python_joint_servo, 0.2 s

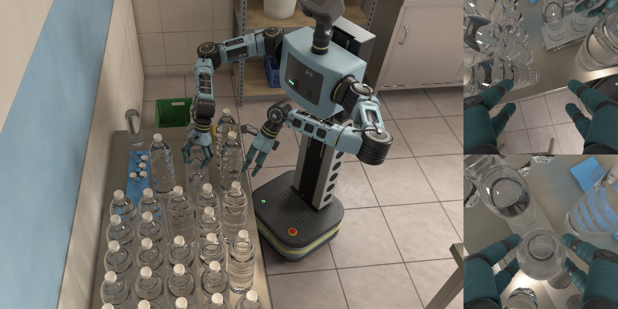R joints 78 31 -88 90 68 -65 122, 576 -62 165, 36 21 -91, 50 -86 -1, 52, tips 19 -33 131, 19 35 131, -19 35 131, -19 -34 131. L joints 104 55 -95 122 79 -78 109, 485 160 294, 41 -7 -91, -70 -66 -27, 71, tips 19 43 131, 19 -44 131, -19 -44 131, -19 44 131. Torso joints 681. Base. Camera 1128 911 1371, -41 -56 -72, -81 58 1
right.servo_j([1.369, 0.548, -1.530, 1.572, 1.178, -1.128, 2.128])
right.gripper.move(0.052)
right.move_thumb(0.019, -0.033, 0.131)
right.move_index(0.019, 0.035, 0.131)
right.move_middle(-0.019, 0.035, 0.131)
right.move_ring(-0.019, -0.034, 0.131)
left.servo_j([1.821, 0.959, -1.655, 2.129, 1.385, -1.365, 1.904])
left.gripper.move(0.071)
left.move_thumb(0.019, 0.043, 0.131)
left.move_index(0.019, -0.044, 0.131)
left.move_middle(-0.019, -0.044, 0.131)
left.move_ring(-0.019, 0.044, 0.131)
torso.move(0.681)
base.move(0.000, 0.000, 0.000)

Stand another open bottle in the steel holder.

right.servo_j([1.367, 0.547, -1.532, 1.572, 1.177, -1.127, 2.130])
right.gripper.move(0.062)
right.move_thumb(0.019, -0.041, 0.131)
right.move_index(0.019, 0.042, 0.131)
right.move_middle(-0.019, 0.041, 0.131)
right.move_ring(-0.019, -0.041, 0.131)
left.servo_j([1.820, 0.958, -1.656, 2.128, 1.385, -1.365, 1.903])
left.gripper.move(0.070)
left.move_index(0.019, -0.043, 0.131)
left.move_middle(-0.019, -0.043, 0.131)
